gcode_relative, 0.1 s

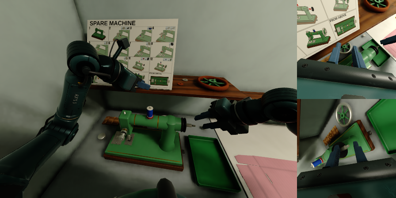R 414 -160 1047, 41 47 -78, -30 -74 -60, 37. L 459 80 1172, 63 -53 -57, -69 -72 -10, 30. Base. Head 8 35. Camera 116 12 1347, 81 12 -57, 14 -99 0

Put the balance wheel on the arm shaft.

T1 G91 G1 X8.2 Y-2.7 Z-8.1 A-1.8 B-3.8 C-1.1 S36.6
